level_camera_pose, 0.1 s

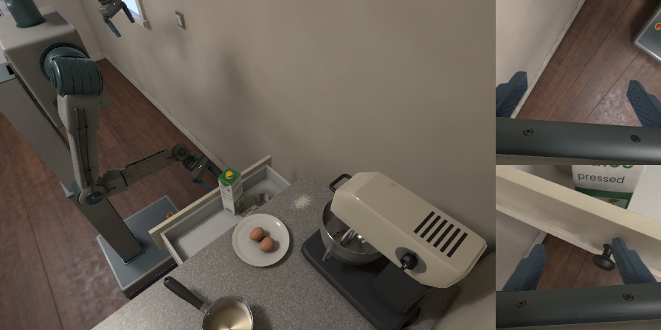R -188 966 783, 66 70 -25, -36 0 -93, 73. L -620 513 1409, 26 96 10, -37 19 -91, 110. Camera 1053, -3 74 68, 100 4 0
R453742446566570475464500407073 L345628602526596510463519409110

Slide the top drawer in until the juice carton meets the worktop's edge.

R457742441566570474464500407070
